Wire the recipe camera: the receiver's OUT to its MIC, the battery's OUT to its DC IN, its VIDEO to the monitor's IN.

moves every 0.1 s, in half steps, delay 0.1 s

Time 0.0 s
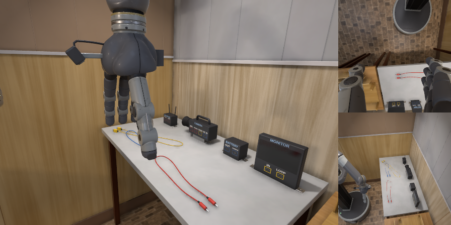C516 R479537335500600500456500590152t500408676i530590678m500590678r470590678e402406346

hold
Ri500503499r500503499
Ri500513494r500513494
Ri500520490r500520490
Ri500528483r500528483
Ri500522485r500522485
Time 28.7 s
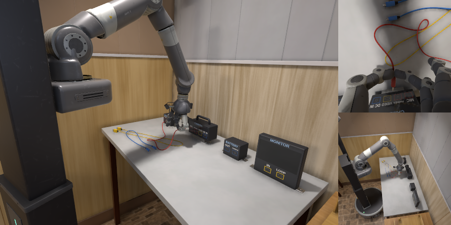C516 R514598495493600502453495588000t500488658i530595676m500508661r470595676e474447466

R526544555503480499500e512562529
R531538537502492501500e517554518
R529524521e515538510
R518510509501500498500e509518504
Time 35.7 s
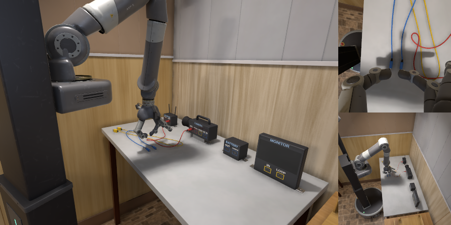C516 R472601470498599511577495563014t500480658i530625657m500518660r470625657e488439438

R497510498502502501500
R498500499
hold
hold
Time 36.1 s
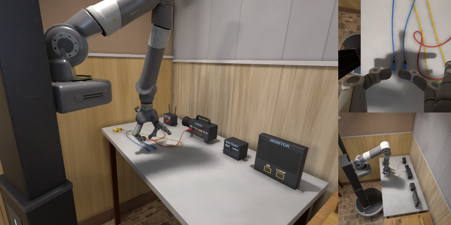C516 R471603470498599512579494561014t500480658i530625657m500518660r470625657e491440437

hold
R495520508
R493540515500502500500
R492552516
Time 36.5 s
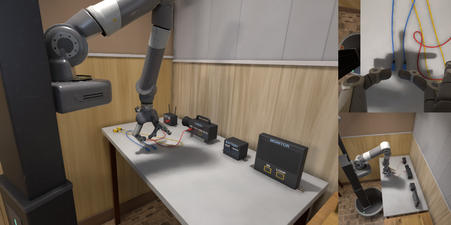C516 R471605470498599512579495561014t500480658i530625657m500518660r470625657e492442437

R493552515500502500500
R496542507
R499530502
R502516501
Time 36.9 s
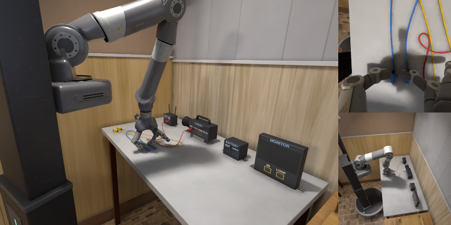C516 R469616473498599511580495560014t500480658i530625657m500518660r470625657e499457440

hold
hold
Rt500504500m500496500
Rt500505500m500495500
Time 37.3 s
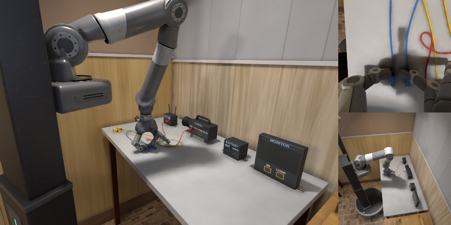C516 R469617473498599512580495560014t500480658i530625657m500518660r470625657e499458440

Rm500495500
Rt500504500m500495500
Rt500503500m500495500
Rt500504500m500495500
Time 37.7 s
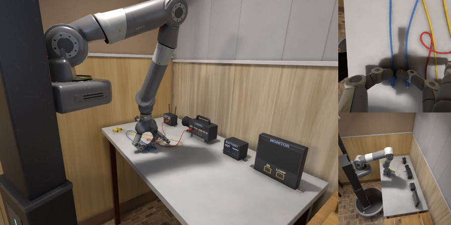C516 R469617473498599512580495560003t500485658i530625657m500512660r470625657e499458440

Rt500504500m500495500
Rt500504500m500497500
Rt500500499i500499501m500497498
Rt500503497i500495504m500494496r500497502
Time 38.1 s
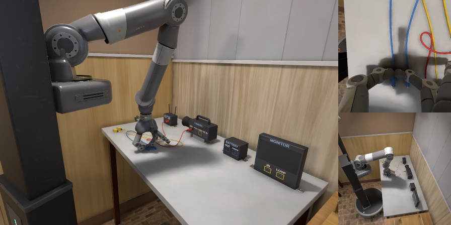C516 R469617473498599512580495560000t500488659i530625657m500509661r470625657e499458440

Ri500493506m500493496r500495504
Rt500504497i500493506m500493496r500493506
Rt500505498i500492506m500492496r500492506
Rt500505497i500492506m500491495r500492506
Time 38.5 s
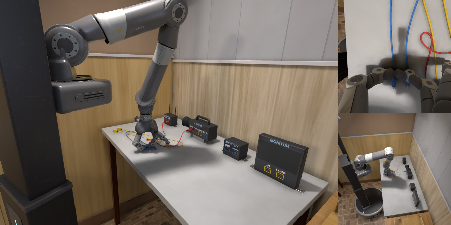C516 R469617473498599512580495560000t500488658i530618663m500509660r470619662e499458440

Ri500492506m500493496r500492506
R500496500t500504498i500492505m500494497r500492505
R498482499i500492505r500492505e493480496
R500460500r500492505e479456496
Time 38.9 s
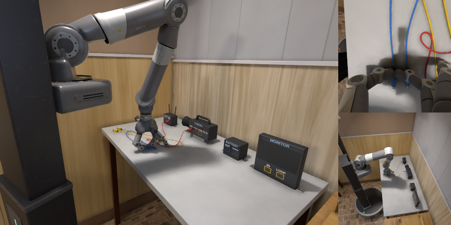C516 R469617473498599512580495560000t500488658i530608670m500509660r470609669e499456439

R507434497500496500500i500494503r500492505e454420501
R516418494500490500500i500495503m500493496r500493504e431396508
R532430487498482499500t500505497i500495503m500491495e421406518
R549454484498474499500t500506497i500495502m500490495r500497501
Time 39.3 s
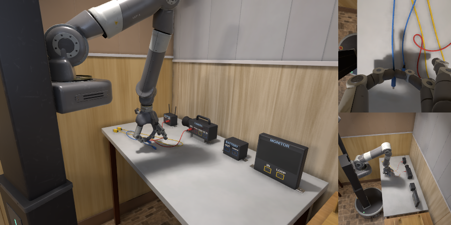C516 R471604472498599512578494563000t500488658i530602673m500509660r470601674e490441439

R567472481500466500500t500507496i500497501m500489494r500497501
R580486476499460502500i500497501m500488493r500496501
R585496472498456499500t500508495i500497501r500497501
R588500471498454499500
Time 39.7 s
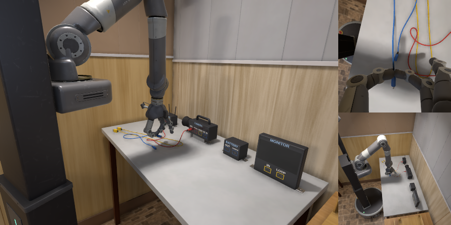C516 R487597467495599510556494583000t500488658i530597675m500508661r470596676e476431448

R590502468498454499500
R587500468497454498500
R586500470498454496500
R588500471499454497500
